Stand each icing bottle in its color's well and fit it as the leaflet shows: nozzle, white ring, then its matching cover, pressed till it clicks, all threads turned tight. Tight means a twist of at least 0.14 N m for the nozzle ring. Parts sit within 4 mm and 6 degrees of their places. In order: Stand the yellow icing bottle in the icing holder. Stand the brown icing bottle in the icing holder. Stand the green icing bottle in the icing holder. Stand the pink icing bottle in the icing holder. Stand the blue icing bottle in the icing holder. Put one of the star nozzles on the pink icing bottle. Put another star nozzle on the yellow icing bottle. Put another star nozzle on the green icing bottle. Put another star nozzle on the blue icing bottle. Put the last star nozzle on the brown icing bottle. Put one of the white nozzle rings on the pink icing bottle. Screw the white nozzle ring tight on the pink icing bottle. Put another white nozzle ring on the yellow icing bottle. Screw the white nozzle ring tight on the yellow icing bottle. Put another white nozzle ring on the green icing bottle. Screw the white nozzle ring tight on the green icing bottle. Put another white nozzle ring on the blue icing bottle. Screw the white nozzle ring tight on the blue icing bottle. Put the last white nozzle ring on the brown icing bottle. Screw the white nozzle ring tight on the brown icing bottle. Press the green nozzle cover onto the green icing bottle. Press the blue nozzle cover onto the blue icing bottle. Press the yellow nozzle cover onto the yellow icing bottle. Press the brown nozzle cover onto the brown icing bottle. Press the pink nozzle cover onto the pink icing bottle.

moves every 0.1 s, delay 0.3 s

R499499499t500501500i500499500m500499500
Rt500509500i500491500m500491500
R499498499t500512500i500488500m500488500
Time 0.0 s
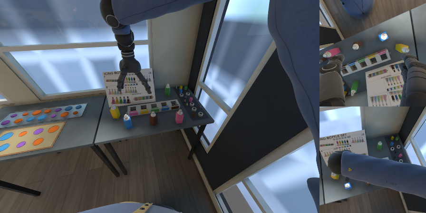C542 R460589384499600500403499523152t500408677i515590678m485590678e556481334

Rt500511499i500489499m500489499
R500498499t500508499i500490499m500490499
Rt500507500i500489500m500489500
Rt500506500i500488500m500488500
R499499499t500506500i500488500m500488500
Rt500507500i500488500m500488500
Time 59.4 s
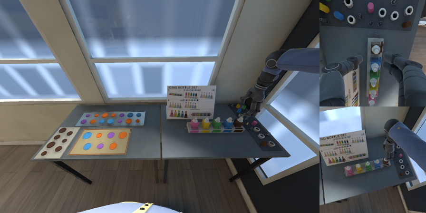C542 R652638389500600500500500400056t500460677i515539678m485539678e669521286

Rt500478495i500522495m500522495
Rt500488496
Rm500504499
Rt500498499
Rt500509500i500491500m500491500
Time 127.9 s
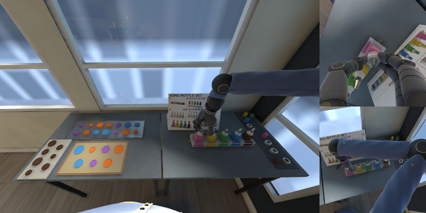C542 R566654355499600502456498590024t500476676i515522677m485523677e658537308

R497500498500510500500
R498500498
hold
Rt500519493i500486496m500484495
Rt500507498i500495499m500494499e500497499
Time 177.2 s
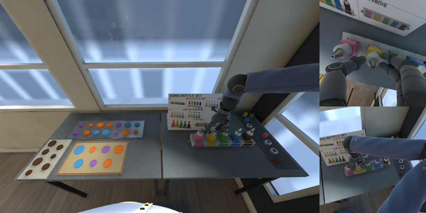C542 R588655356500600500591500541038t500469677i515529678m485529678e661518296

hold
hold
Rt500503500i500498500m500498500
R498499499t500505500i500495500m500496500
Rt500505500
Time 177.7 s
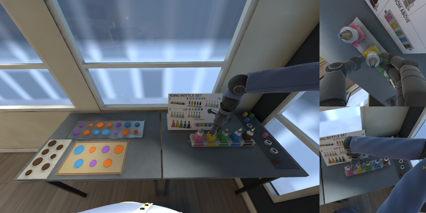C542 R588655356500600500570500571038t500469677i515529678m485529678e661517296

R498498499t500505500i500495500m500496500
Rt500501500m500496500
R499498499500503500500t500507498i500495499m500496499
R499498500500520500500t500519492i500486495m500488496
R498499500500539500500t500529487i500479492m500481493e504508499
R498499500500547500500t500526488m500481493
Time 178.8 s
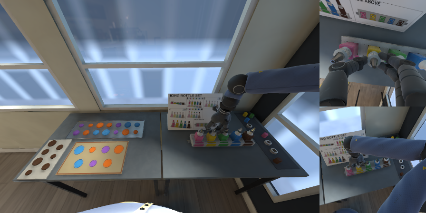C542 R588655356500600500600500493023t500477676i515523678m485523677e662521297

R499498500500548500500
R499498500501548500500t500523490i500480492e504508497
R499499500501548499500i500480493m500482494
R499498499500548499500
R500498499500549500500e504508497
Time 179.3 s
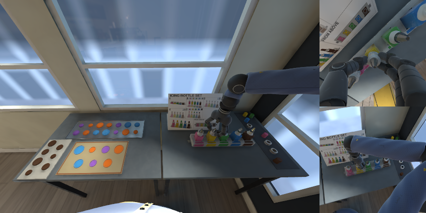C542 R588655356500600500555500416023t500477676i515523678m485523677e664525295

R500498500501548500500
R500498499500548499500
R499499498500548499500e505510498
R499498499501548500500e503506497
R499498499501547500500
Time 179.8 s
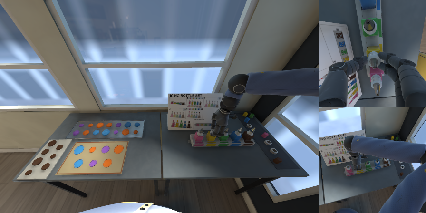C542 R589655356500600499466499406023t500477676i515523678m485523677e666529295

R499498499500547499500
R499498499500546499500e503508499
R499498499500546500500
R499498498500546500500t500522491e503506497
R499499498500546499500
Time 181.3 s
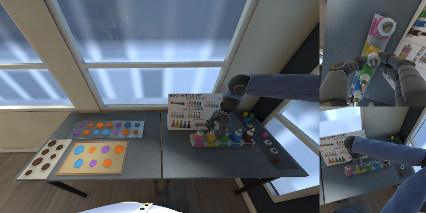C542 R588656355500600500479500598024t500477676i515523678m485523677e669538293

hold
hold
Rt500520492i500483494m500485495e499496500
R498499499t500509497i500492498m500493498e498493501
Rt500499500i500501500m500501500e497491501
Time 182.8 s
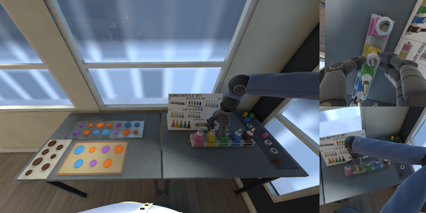C542 R588656355500600500460500592035t500471676i515528678m485528677e668533294

R499499500500453500500e498496501
R499498500500452500500
R499498500500452500500e497494501
R499498500500452500500
R498498500500453500500
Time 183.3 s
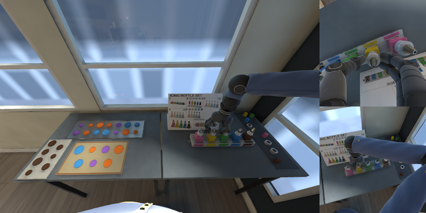C542 R589656356500600500406500533037t500469676i515529678m485529678e667530294

R498499499500455500500
R499499500500456500500
R499499500500455500500
R498499500500454500500
R498498500500467500500
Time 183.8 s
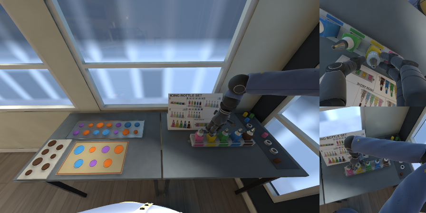C542 R589656356500600500415500447037t500469676i515529678m485529678e666527295

R498498499500486500500
R499498499
hold
Rt500501500i500499500m500498500
Rt500505500i500495500m500495500
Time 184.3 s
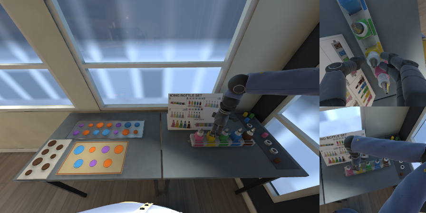C542 R588656356500600500457500410037t500469676i515529678m485529678e665527295

R498500499m500495500
Rt500504500i500495500m500495500
R499498500t500504500i500495500m500496500
Rt500510497i500493498m500492498
R499498499500501500500t500524490i500483493m500482493
R499498499500514500500t500534483i500474489m500473488e501501499
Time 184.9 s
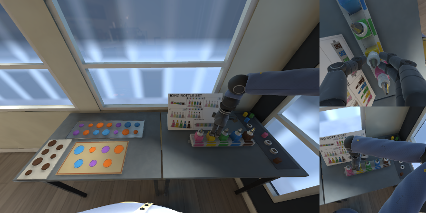C542 R588656356500600500456500410029t500473677i515525678m485525678e665527295

R499498499500533499500t500531485i500476490m500475489
R499498499500544499500t500531485i500474490m500474490
R500498498501547500500t500531485m500474490e505508495
R500498498501547500500m500474489
R499498498500547499500
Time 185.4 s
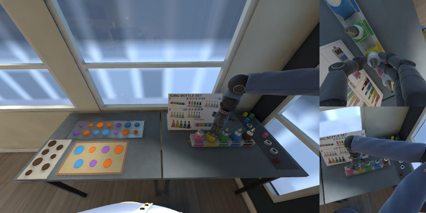C542 R589656356500600500436500423023t500477675i515523677m485522677e665527295

R499498498500547499500e503508499
R498498499500547499500
R498498498500547500500e502505498
R499499498500547500500
R499498498500547499500i500475490m500475490
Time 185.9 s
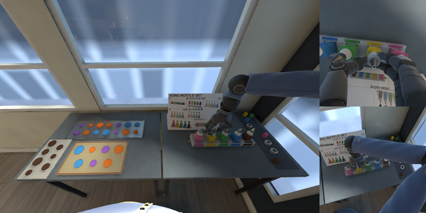C542 R589656356500600500400500502023t500477675i515523677m485522678e667531294

R498498499500542499500e503507499
R498498499501524499500
R499499500500508500500t500530486i500480492m500473489
R500499500500502500500t500529487i500482493
hold
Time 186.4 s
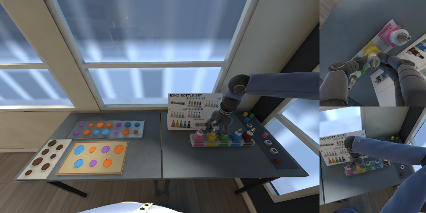C542 R588656355500600500440500580022t500477675i515520677m485524678e668534294

Rt500528488i500483493m500474490
Rt500519493i500489496m500482494
Rt500505499i500497499m500496499
Rt500499500i500501500m500501500
Rt500498500i500502500m500502500
Rt500497500i500503500m500503500
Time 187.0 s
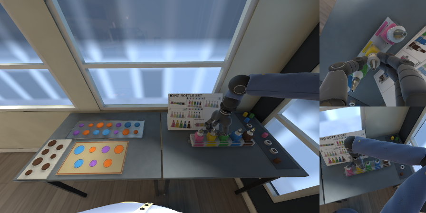C542 R589656355500600500441500581023t500476676i515520677m485524678e668534294

Rt500497500i500503500
Ri500503500m500502500
hold
Rt500501499
Ri500500499
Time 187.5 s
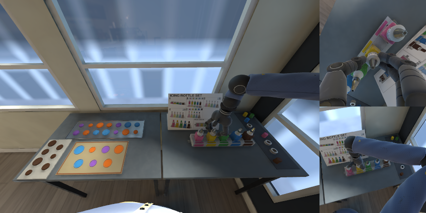C542 R589656355500600500442500581032t500472676i515524677m485528679e668534294

hold
Ri500499500
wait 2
R499486499t500497501i500504501m500502500e500493497
R499473499500499500500t500496501i500506501e498476494
R501465499500493500500t500496501e496465491
R503462498500486500500e499470487
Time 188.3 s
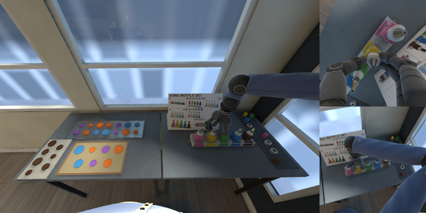C542 R589655355500600500442500581032t500472675i515525677m485529679e668534294

R512463497500480500500i500501500e506481480
R528469494499472500500t500499500e514488470
R542477492499466500500e518494463
R547489490499466500500e520502462
R548498490499466499500e519507465
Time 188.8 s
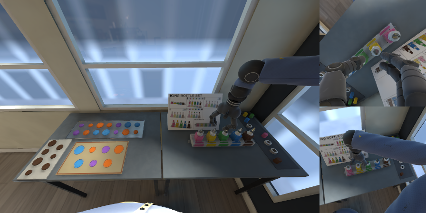C542 R594637354500600501423499564040t500468676i515531678m485531679e669520287

R547504491500466499500e518509466
R547507491500466499500e516512468
R547510490500466499500e515513468
R546512489500466500500e513513470
R546513490500466499500
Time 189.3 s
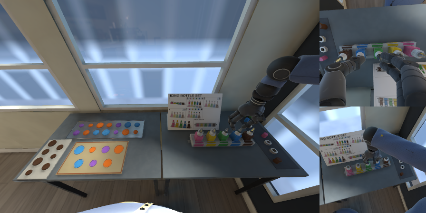C542 R620635350499600500400499504040t500468676i515531678m485531679e678520267

R546515490500466499500
R545517491500466499500
R543518491500467499500
R543518491500467499500
R544519490500466499500
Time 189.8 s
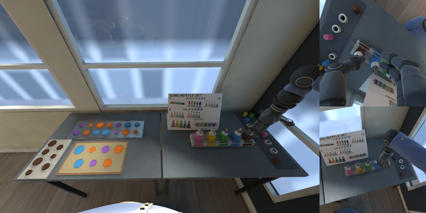C542 R648644344499600500422499438040t500468676i515531678m485531679e686529248

R544521490500465500500
R544523491501464500500
R544524491501464499500
R542525491501465499500e504519490
R538525492500467499500e504521492
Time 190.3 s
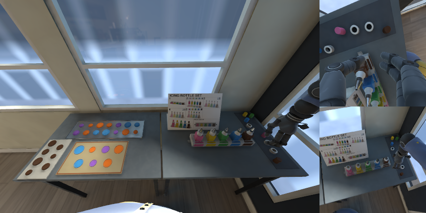C542 R673656339499600500476499403040t500468676i515531678m485531679e689537238

R529522493500473499500
R518518496501481499500
R508510499501488499500e501510500
R502505498500494500500e501513501
Re501508500
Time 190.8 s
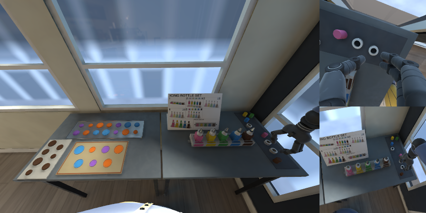C542 R691669335499600499527499404040t500468676i515531678m485531679e690544235

hold
hold
hold
R499505501
R499513502
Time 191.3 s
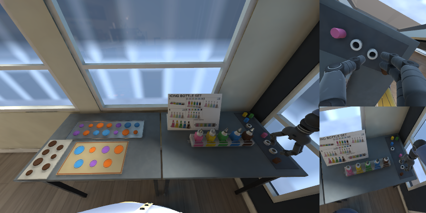C542 R693672335500600500535500406040t500468676i515531678m485531679e691549234

R498517501
R498517499
R498513499501500499500e500511503
R498508499e500511502
R499504499e500507502
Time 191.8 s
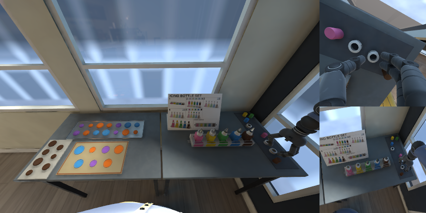C542 R693680336500600499535500406040t500468676i515531678m485531679e691551237

R499501500
hold
Rm500500499
hold
hold
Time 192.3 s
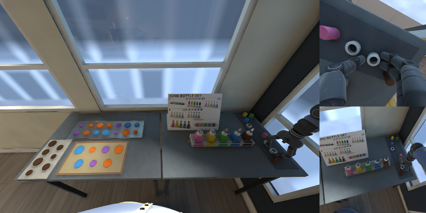C542 R693683336500600500535500406041t500468676i515531678m485531679e691553237

Rt500504500i500495500m500495500
R499498498m500496500
Rt500504500i500495500m500496500
Rt500504500i500495500m500496500
Rt500504500i500496500m500496500
Rt500500501i500499500m500501500
Rt500513495i500489496m500491497
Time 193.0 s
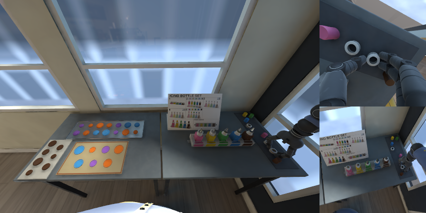C542 R693683335500600500535500406032t500472676i515526678m485527678e691553236

Rt500527488i500479491m500480492
Rt500534483i500473488m500474489
Rt500529486i500475490m500478491
R499495500500499500500t500524490i500479493m500482494
R498488500
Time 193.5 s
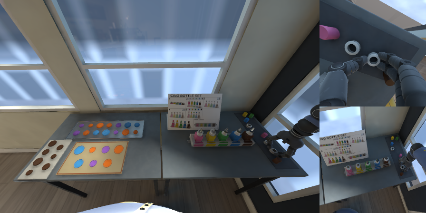C542 R693683335500600500535500406024t500476675i515523677m485523677e691553236

R490481498500494500500
R478476496500486500500i500478492
R467473496500480500500
R458471496499475500500
R453470498499472500500t500527488i500475490m500478492
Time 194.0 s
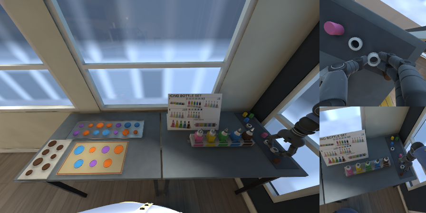C542 R690677335500600500542500409024t500477675i515523678m485523677e691552235

R451471501499471501500t500530486i500473489m500476491e498487508
R450471503499471501500t500532485i500472488m500475490
R450471506499471501500t500531485
R450472508499471501500
R450473510499471501500t500530486i500473489m500476491e494484526
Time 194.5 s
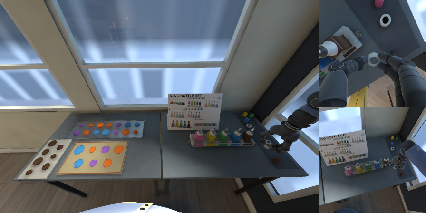C542 R664660335501600501583500445023t500477675i515523678m485522677e691545235

R450474513499471501500e492481530
R450475515499471501500e490480533
R450477517500471501500e485470536
R451478519500471501500t500529487m500477491e482467538
R453481521500472500500e481476540
